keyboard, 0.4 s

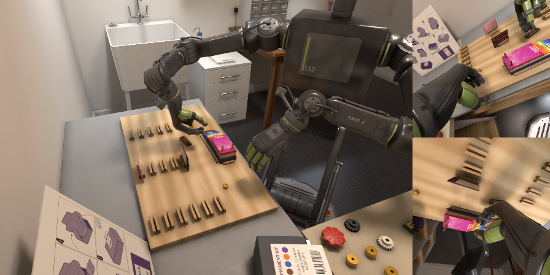R -14 510 763, 90 42 4, -43 90 7, 13, tips 15 33 125, 23 61 125, 7 61 125, -10 40 66, -21 39 60. L 162 529 615, -6 99 13, 91 0 41, 35, tips 15 -22 125, 21 -71 125, 4 -72 126, -12 -73 122, -27 -75 109. Base. Camera 618, 0 59 81, 100 0 0

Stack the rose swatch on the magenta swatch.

R> a43 r20 s21 k9 q2 j21
